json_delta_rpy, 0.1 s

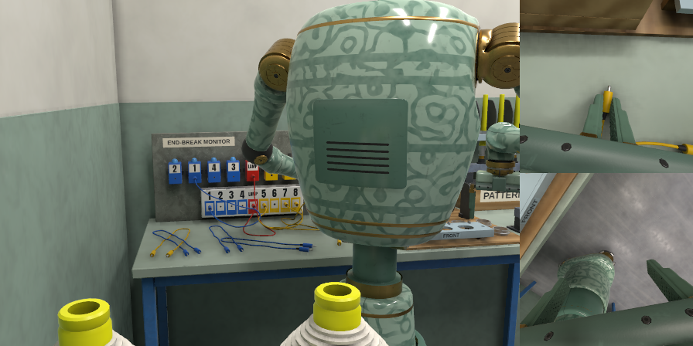R 363 -242 133, 0 0 -100, 0 -100 0, 110. L 484 205 16, 18 -48 -86, -93 -36 0, 11. Base. Camera -1039 -239 470, 88 45 -17, 45 -89 -1

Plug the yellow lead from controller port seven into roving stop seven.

{"left": {"position": {"x": 0.4, "y": 1.3, "z": 13.0}, "rotation": {"roll": -0.1, "pitch": 0.1, "yaw": 0.9}, "grip": 0.00}}
